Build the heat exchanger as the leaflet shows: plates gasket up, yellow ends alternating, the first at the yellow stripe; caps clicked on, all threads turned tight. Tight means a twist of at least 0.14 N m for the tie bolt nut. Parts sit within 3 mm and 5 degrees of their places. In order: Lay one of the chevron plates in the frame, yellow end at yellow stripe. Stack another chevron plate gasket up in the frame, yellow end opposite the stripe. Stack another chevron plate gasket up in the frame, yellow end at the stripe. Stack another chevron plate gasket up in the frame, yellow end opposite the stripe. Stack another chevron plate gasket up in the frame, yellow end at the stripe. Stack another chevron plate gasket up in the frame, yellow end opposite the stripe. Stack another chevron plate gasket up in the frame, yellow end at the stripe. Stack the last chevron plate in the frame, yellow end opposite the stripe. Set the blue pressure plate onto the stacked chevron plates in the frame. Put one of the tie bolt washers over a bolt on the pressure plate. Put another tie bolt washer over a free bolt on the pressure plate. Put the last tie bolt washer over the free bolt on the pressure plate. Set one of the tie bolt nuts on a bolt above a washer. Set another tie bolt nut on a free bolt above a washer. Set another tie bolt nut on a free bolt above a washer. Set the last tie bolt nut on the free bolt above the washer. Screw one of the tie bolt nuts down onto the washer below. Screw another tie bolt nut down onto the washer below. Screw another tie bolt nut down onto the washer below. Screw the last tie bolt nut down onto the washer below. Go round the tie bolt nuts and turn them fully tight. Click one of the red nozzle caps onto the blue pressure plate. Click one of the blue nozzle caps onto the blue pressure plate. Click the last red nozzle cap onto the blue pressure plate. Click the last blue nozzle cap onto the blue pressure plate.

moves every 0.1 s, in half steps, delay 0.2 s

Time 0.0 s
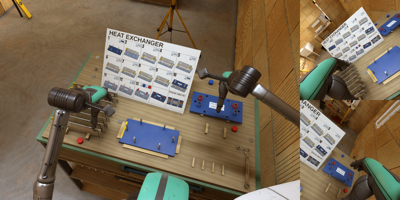C554 R568654367500600501530499595096t515488623i521606624m504606625r487607622l472604602e629632299 L466662352500600500471500404096t515512623i521394624m504394625r487393622l472396602e442659261

hold
R500504500e506492501 L500504500e503508503
R500516500e514484503 L500516500e509528508
R500530500e517488506 L500530500e512548511
R502544500e517500506 L500544500e514562511
R502554500e515510505 L500554500e516566510
R502556500e511518504 L500554500e515564507
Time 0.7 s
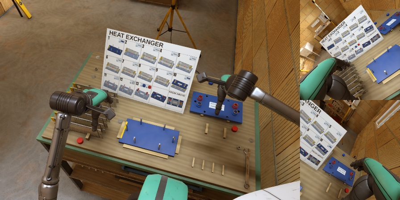C554 R568661367500600501530499595096t515488623i521606624m504606625r487607622l472604602e632630300 L466669352500600500471500404096t515512623i521394624m504394625r487393622l472396602e445668263

R502546500e507522506 L500546500e510556508
R502542500e505524507 L502542500e508552510
R502544500e505526507 L504542501e509552508
R504542501e505526507 L504540501e508552510
R504540499e507526508 L504538501e508552510
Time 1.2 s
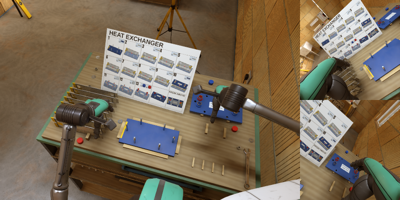C554 R567673367500600501530499595096t515488623i521606624m504606625r487607622l472604602e634635301 L465681352500600500470500404096t515512623i521394624m504394625r487393622l472396602e447681264

R504542499e507526508 L504540499e508554510
R506538499e507522508 L504538499e510554512
R506528499e505518507 L504528499e507548516
Re503502505 Le505532513
hold
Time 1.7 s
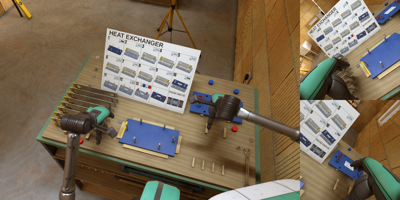C554 R567684367500600501530499595096t515488623i521606624m504606625r487607622l472604602e636642303 L465692352501600500471500404096t515512623i521394624m504394625r487393622l472396602e450695266

hold
hold
hold
hold
hold
Li501500500r500511501l500502501
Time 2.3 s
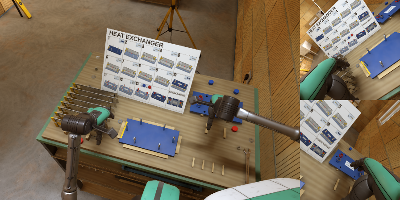C554 R567685367500600500530499596096t515488623i521606624m504606625r487607622l472604602e637642303 L465693352501600500471500404096t515512623i521394624m504394625r487393622l472396602e450699268

Li502500500m501500500r500542494l502524507
Li502500500m502500500r502563467l506554496
Lr503551448l507561468
Ll505539455
Ll501511465
Ll500499484
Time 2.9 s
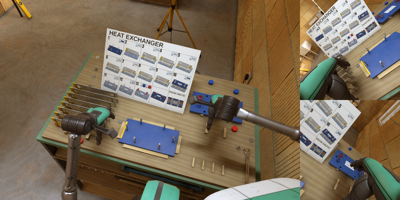C554 R567685367500600500530499596096t515488623i521606624m504606625r487607622l472604602e637642303 L465693352501600500471500404096t515512623i523394624m506394625r490460575l479462577e450699268

Lr500500495l500499494
Ll501500497 B500501500
B498505500
B496510501
B495515501
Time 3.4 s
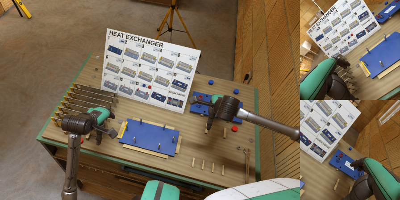C554 R567685367500600501530499595096t515488623i521606624m504606625r487607622l472604602e636642303 L465693352500600500471500404096t515512623i523394624m506394625r490460567l479461560e450699268

B494520502
B492525502
B490530502
B489533502
L498500498 B488537502
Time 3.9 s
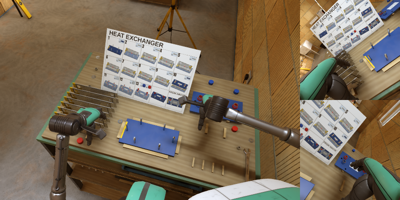C554 R557685367500600501529499596096t515488623i521606624m504606625r487607622l472604602e627642303 L455693351500600500471500404096t515512623i523394624m506394625r490460567l479461560e441699267

B487539503
B486542503
B485544503
B484546502
B484547503
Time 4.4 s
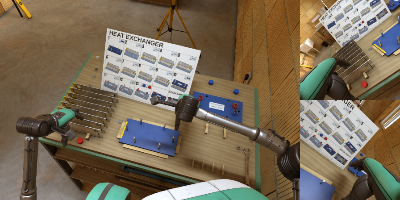C554 R532685366500600501528499596096t515488623i521606624m504606625r487607622l472604602e601642303 L430693350500600500472500404096t515512623i523394624m506394625r490460567l479461560e415699265

B484548503
B484548503
B484547502
B485546503
B485544503
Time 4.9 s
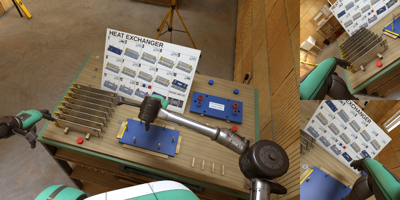C554 R504685365500600501527499596096t515488623i521606624m504606625r487607622l472604602e574642303 L402693348500600500473500404096t515512623i523394624m506394625r490460567l479461560e389699263

B486542503
B487539502
B488536502
B489533502
B490529502
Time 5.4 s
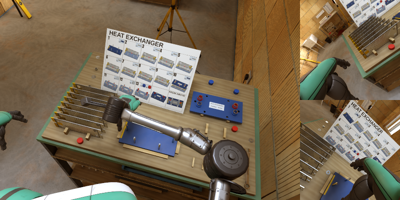C554 R479685364500600501527499596096t515488623i521606624m504606625r487607622l472604602e551642303 L378693345500600500474500404096t515512623i523394624m506394625r490460567l479461560e366699261

B492524501
B494520501
B495515501
B496510501
hold
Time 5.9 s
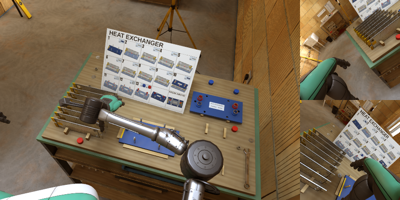C554 R466685364500600501526499597096t515488623i521606624m504606625r487607622l472604602e537642302 L365693344500600500474500403096t515512623i523394624m506394625r490460567l479461560e353699260

hold
hold
hold
hold
hold
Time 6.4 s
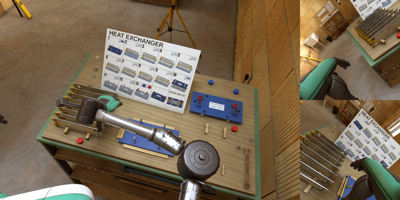C554 R466685364500600501526499597096t515488623i521606624m504606625r487607622l472604602e536642302 L364693344500600500474500403096t515512623i523394624m506394625r490460567l479461560e352699260

hold
hold
hold
hold
Rr500497501
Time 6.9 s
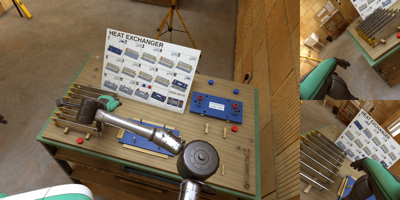C554 R465685363500600501526499597096t515488623i521606624m504606625r487607622l472604602e536642302 L364693344500600500474500403096t515512623i523394624m506394625r490460567l479461560e352699260

Ri501500500m501500500r500476499l501488505
Ri502500500m502500500r501442481l505457504
Ri502500500r502440455l507437480
Rr502462451l505450456
Rr501489467l503478458
hold
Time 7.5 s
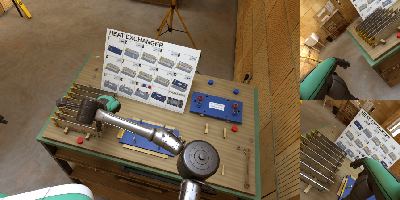C554 R465685363500600501526499597096t515488623i523605624m506606625r489543591l477548596e536642302 L364693344500600500474500403096t515512623i523394624m506394625r490460567l479461560e352699260

Rr501500497
Rr501500498l501500498
R498500500499500504500r501500498l501500498
R490504498500502510500r500500498
R483508494499504516500r500500498l500500498e504500499
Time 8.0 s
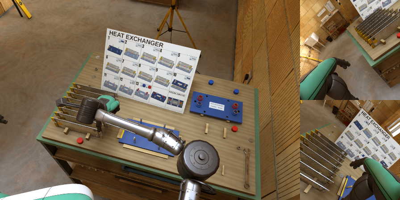C554 R465685363500600501526499597096t515488623i523606624m506606625r490539569l479538563e536642302 L364693344500600500474500403096t515512623i523394624m506394625r490460567l479461560e352699260

R473512490497504524500e507498497
R464512488495506534500e511500496
R454512484491510543500r500501499l500501499e513502495
R449512479487514552500e518506494
R444504474483518560500e520504492
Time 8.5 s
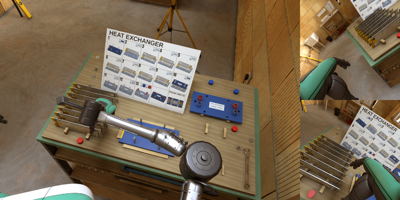C554 R456688361474597498530510595096t515488623i523606624m506606625r490540567l479538560e539643301 L364693344500600500474500403096t515512623i523394624m506394625r490460567l479461560e352699260

R439500469478522567500e524510491
R438490466470526571500e522506490
R439482462461530578500e525508489
R443470461454536582500e530510486
R451458463445538586500e530512486
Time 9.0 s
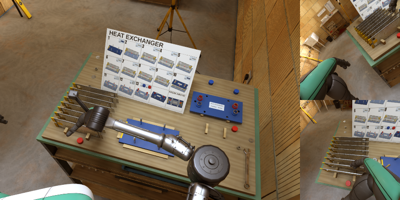C554 R438685353422562491531550581096t515488623i523606624m506606625r490540566l479539560e544644299 L364693344500600500474500403096t515512623i523394624m506394625r490460567l479461560e352699260

R460446469436540589500e528510485
R474438478427542591500e535512481
R488432487419542593500e533512480
R505432497412542594500e531512480
R523432507406540596500e531512478
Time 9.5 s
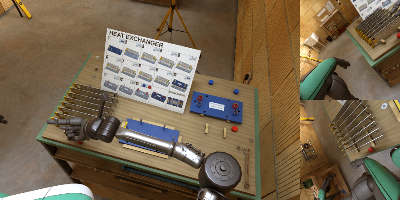C554 R428670347401492509496593536096t515488623i523606624m506606625r490540566l479539560e550646296 L364693344500600500474500403096t515512623i523394624m506394625r490460567l479461560e352699260

R539438517403538598500e534514477
R558448527403536598500e532518476
R571462532405532598500e530520476
R583472534411530602500e530518474
R592486536415530602500e523514476
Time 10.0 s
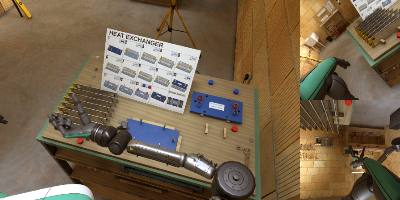C554 R439653353445452568422558477096t515488623i523606624m506606625r490540566l479539560e559648290 L364693344500600500474500403096t515512623i523394624m506394625r490460567l479461560e352699260

R599500533421530602500e526512475
R604510528430530600500e523510476
R606522523439530595500e523508476
R605530516448530591500e519508477
R603532508457532587500e517508479
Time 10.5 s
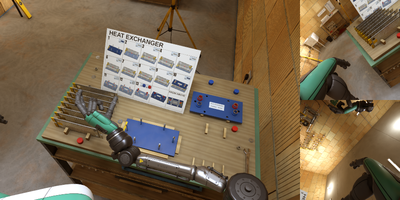C554 R469655363502495600413450499096t515488623i523606624m506606625r490540566l479539560e567652282 L364693344500600500474500403096t515512623i523394624m506394625r490460567l479461560e352699260

R598536500464534580500e514506483
R591538495472532574500e514508483
R584534489478532565500e512506484
R575534485484530554500e509502488
R565530483488528545500e509506488
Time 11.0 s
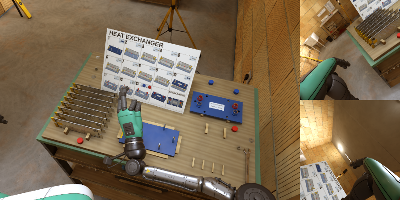C554 R495665362517533593472412537096t515488623i523606624m506606625r490540566l479539560e571653276 L364693344500600500474500403096t515512623i523394624m506394625r490460567l479461560e352699260

R552524485492524537500e506504491
R542520486494520529500e506502493
R529512488496514520500e503500495
R518508492497510512500e503504497
R509504496
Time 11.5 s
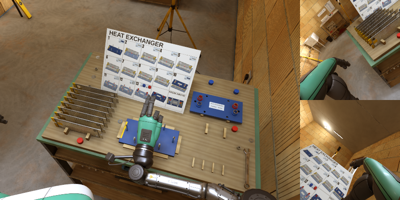C554 R508672358522546586509411545096t515488623i523606624m506606625r490540566l479539560e573654273 L364693344500600500474500403096t515512623i523394624m506394625r490460567l479461560e352699260

R502502498500502502500
hold
hold
R496500501i500498501 L502500502i501502501
R483504504t500505501i500493501m500495500 L514500513t500494501i500509501m500506500
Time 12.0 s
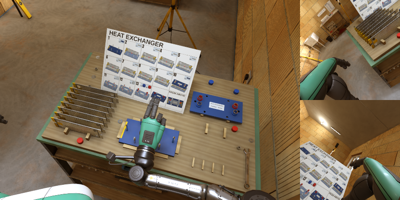C554 R509673358522547585512412545096t515488623i523606624m506606625r490540566l479539560e573655273 L364693344500600500474500403096t515512623i523394624m506394625r490460567l479461560e352699260

R461512510e471506539 L531500529t500489501i500514501m500512500
R430522520t500504501m500495500e447516564 L554502552t500489501i500512500m500512500
R404532527t500504501m500499500e421528581 L574504573t500488500i500510500m500512500
R387538529t500508501i500498500m500497500r500500498l500500498e405536582 L586506586t500487500i500511500m500512500
R384538528t500501500i501501500r499500500l500499500e397536572 L591506591500498500500t500487500i500511500m500512500
